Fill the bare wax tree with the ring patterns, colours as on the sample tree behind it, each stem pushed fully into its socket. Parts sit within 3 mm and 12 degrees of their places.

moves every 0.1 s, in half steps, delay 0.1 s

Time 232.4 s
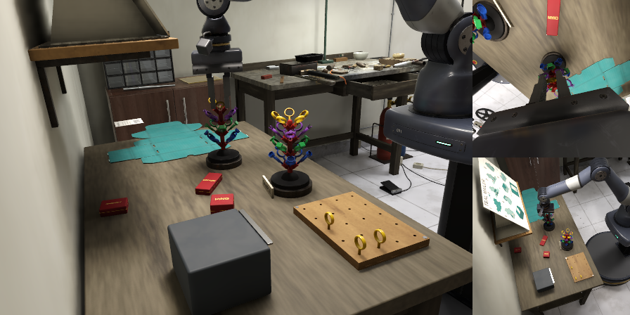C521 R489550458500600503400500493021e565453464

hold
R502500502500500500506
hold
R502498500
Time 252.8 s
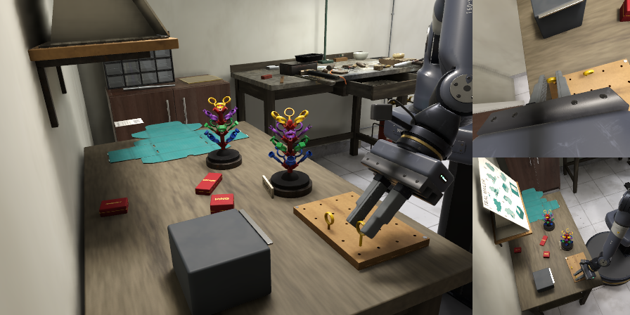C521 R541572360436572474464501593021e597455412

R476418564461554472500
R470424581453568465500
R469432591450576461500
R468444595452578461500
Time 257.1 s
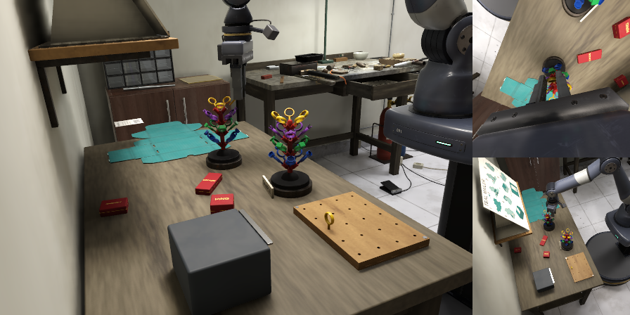C521 R501545462498600500475500403021e575444466

R493506507
R494504503
R496504502
R496504502
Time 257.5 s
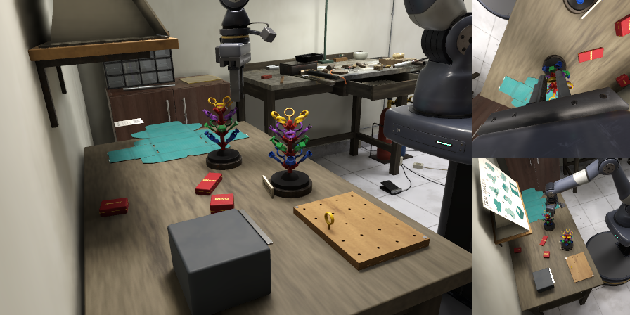C521 R499547463498600500475500403021e574445467

R496504504
R496504504
hold
hold
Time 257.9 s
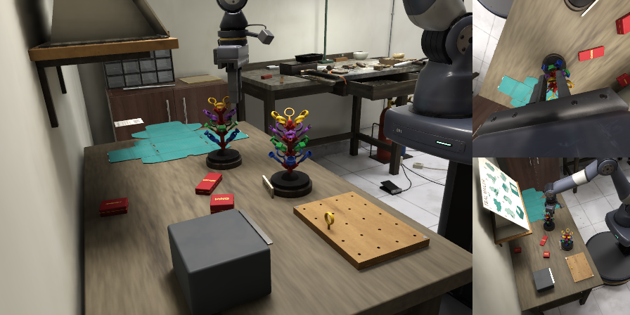C521 R498548463498600500475500403021e572446467

hold
R500502500
R496506502
R494506501
R494504501
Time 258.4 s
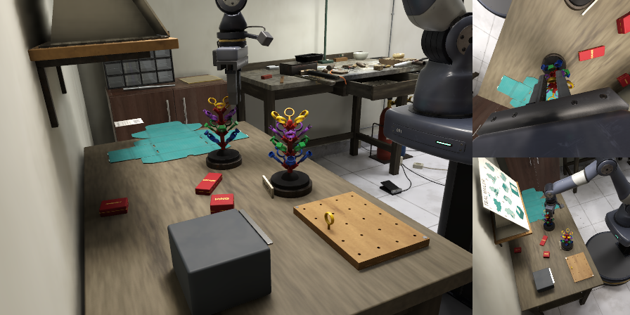C521 R498549463498600500475500403021e571447467

R498502502
hold
hold
R500500502
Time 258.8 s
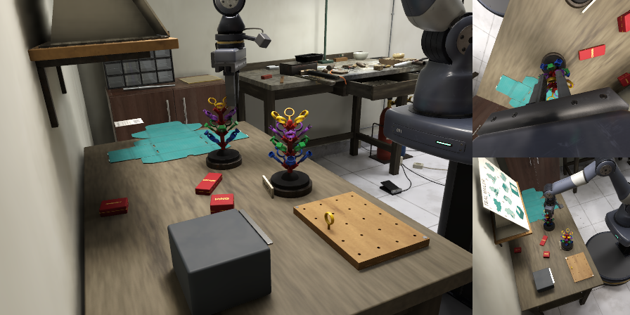C521 R497549464498600500475500403021e571448467

R500500502502500500506
hold
hold
hold
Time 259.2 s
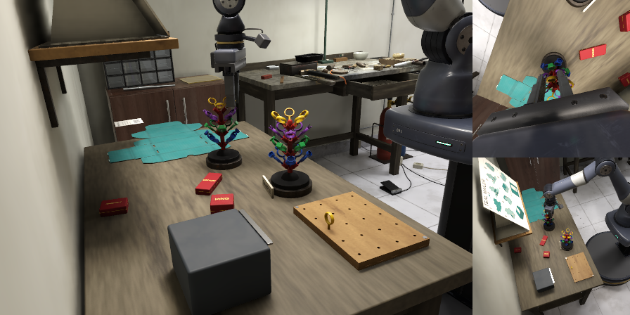C521 R497549464498600501475501403027e570448467

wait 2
R508482499
R517464496498498502500
R521456488498490504500
R524458478499476506500
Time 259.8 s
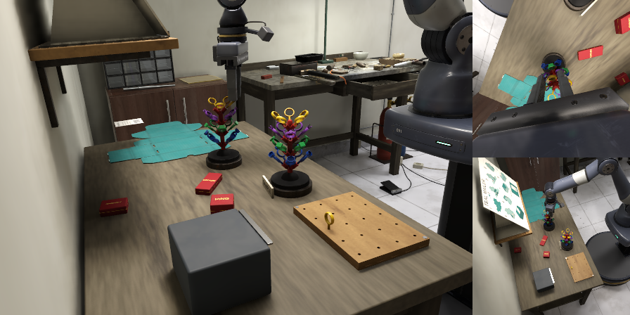C521 R498545463497600500476500403027e573446467

R528462457501446512500
R532470437504418519500
R536478423508402523500
R534482419512400525500
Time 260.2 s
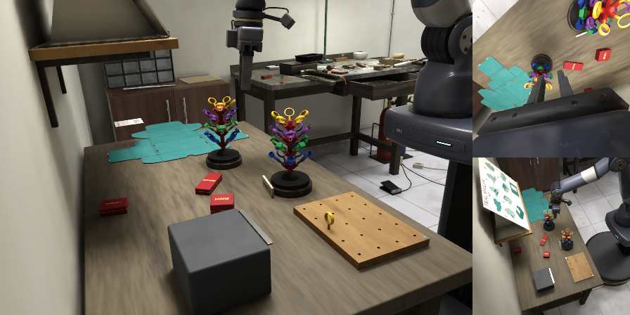C521 R505538452487599499522502403027e584439464

R534486417515398528500
R532490417519400528500
R533494415525402531500
R533498413529402533500
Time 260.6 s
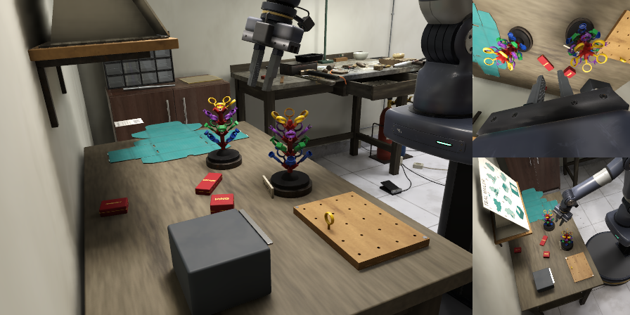C521 R512535434469595494581523446027e596434460

R533504413533406533500
R531512415537410534500
R531518415541412534500
R530524417543416534500
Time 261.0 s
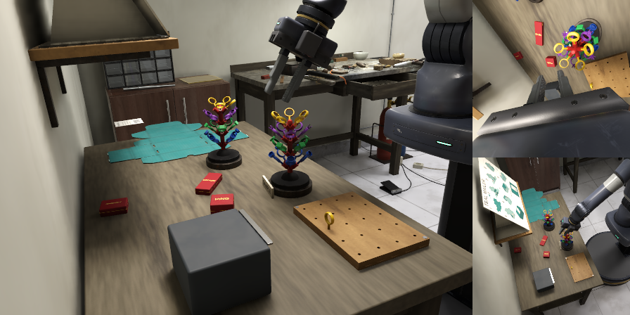C521 R519537415451586490584550519027e603432456

R527528426541426532500
R522530440537438530500
R519530448531446527500
R519532450532448525500
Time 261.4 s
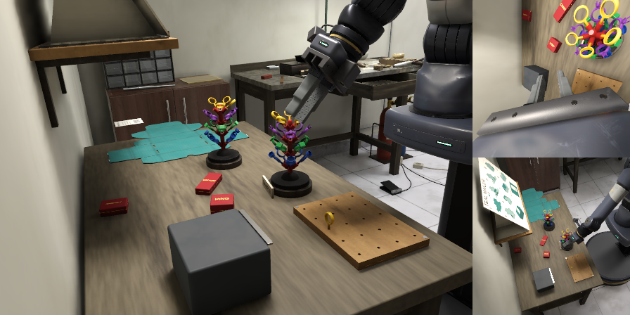C521 R525543399438577484546552572027e602434447

R519536454534452525500
R519544452537450530500
R521556446543444536500
R524568442546438541500
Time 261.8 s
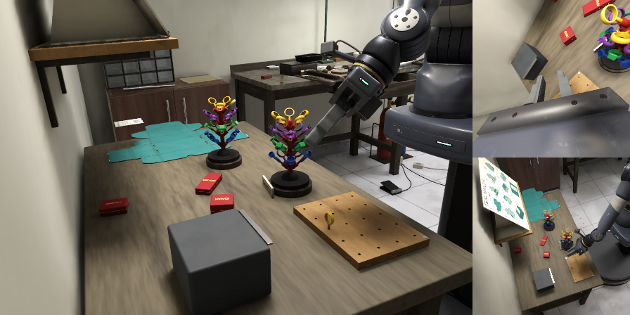C521 R529553388430568479505535594027e599439436

R521568448541446536500
R518562460531460529500
R513552475522474520500
R505540488511488509500
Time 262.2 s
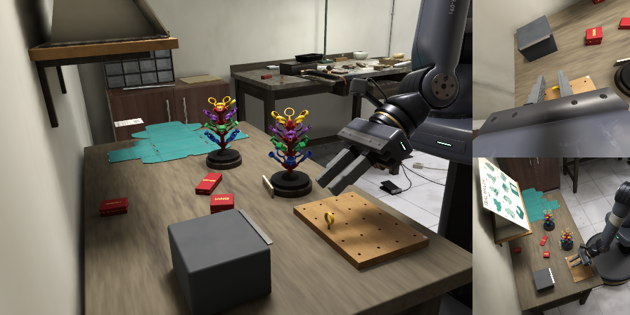C521 R534567378424557470466504594027e593452418

R500524498504496502500
R500512502
R500504504
hold
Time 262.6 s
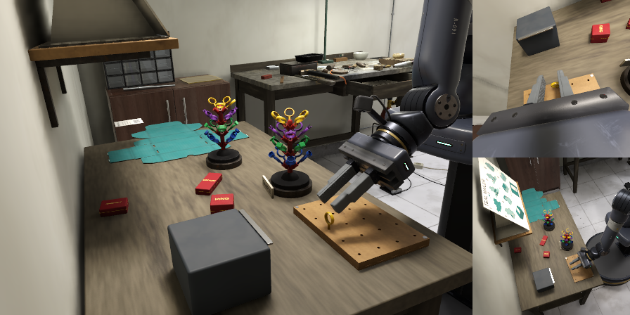C521 R534572377423556469463500593027e591457413

hold
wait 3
R500498504
hold
hold
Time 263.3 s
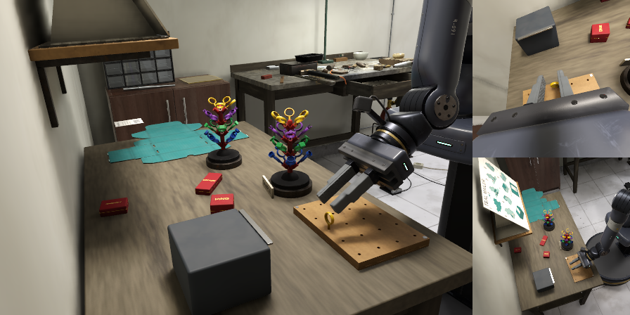C521 R534573377423556469463500593027e590458413

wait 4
R500506502
R500512502
R500518502
R500522502
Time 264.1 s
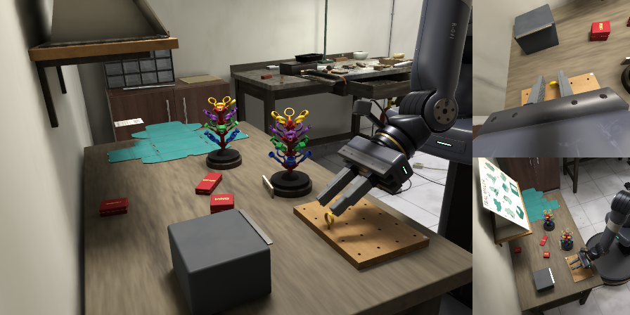C521 R534574377423556469463500593027e590459412

R502522502
R502516502
R500510502
R500506502
